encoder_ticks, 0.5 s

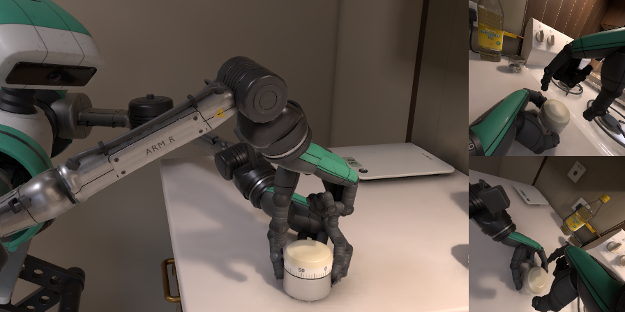R joints 2 102 39 93 111 -76 -11, 525 -420 92, 0 0 -100, 92 39 0, 50, tips 15 3 124, 15 91 125, 6 44 74, -10 40 66, -22 39 59. L joints 109 -21 -88 51 76 -28 83, 530 -412 23, -24 -80 -55, -95 31 -4, 55, tips 15 -13 125, 24 -83 125, 7 -82 125, -10 -43 56, -22 -42 51. Torso joints 127. Camera 323 -949 393, 19 92 -34, 98 -20 0
2066,3204,2490,3105,3310,1182,1919,50,15,3,124,15,91,125,6,44,74,-10,40,66,-22,39,59,3291,1806,1046,2632,2915,1732,2994,55,15,-13,125,24,-83,125,7,-82,125,-10,-43,56,-22,-42,51,127

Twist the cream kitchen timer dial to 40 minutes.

1925,3295,2527,2924,3581,1091,1443,50,15,2,124,15,91,125,6,44,75,-10,40,66,-21,39,59,3291,1807,1046,2634,2913,1733,2995,40,19,-59,109,22,-59,121,6,-58,119,-11,-42,56,-21,-41,51,127
